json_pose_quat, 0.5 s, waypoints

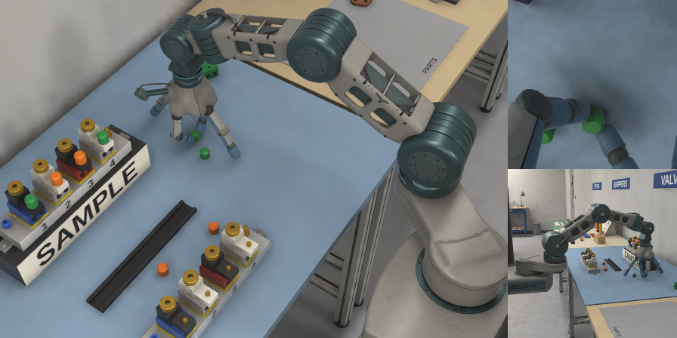R 686 -29 26, 0 0 -100, 1 -100 0, 15, tips 0 -16 157, 109 0 150, 0 18 157, -110 0 149. Base. Camera -19 742 1149, 37 -52 -77, -82 -57 0
{"arm": {"position": [0.686, -0.029, 0.026], "rotation": [0.001, 1.000, 0.003, -0.002], "gripper": 0.015, "thumb": [0.000, -0.016, 0.157], "index": [0.109, 0.000, 0.150], "middle": [0.000, 0.018, 0.157], "ring": [-0.110, 0.000, 0.149]}, "base": [0.000, 0.000, 0.000]}

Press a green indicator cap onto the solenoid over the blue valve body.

{"arm": {"position": [0.654, 0.014, 0.100], "rotation": [0.001, 0.987, 0.159, -0.001], "gripper": 0.001, "thumb": [0.000, -0.008, 0.153], "index": [0.099, 0.000, 0.155], "middle": [0.000, 0.004, 0.150], "ring": [-0.097, 0.000, 0.156]}}
